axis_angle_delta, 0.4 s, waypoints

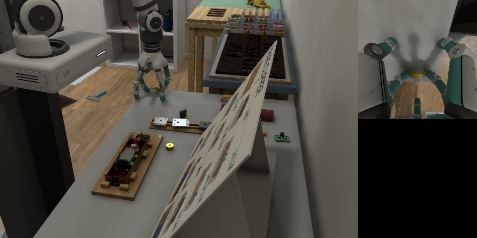R 280 275 821, 0 0 -100, -74 67 0, 124, tips 0 -79 147, 72 -23 147, 17 22 147, -61 84 139, -25 -8 147. Base. Camera 770 -791 1364, -30 81 -50, 94 34 0

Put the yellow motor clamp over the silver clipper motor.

position: 4.1 -6.5 2.7; rotation: -0.04 -0.04 -1.00 0.5; gripper: 12.1; thumb: 0.0 0.1 0.0; index: 0.0 0.0 0.0; middle: -0.5 -0.3 -0.2; ring: 0.0 0.0 0.0; little: 0.4 0.2 -0.2
base: 0.0 0.0 0.0
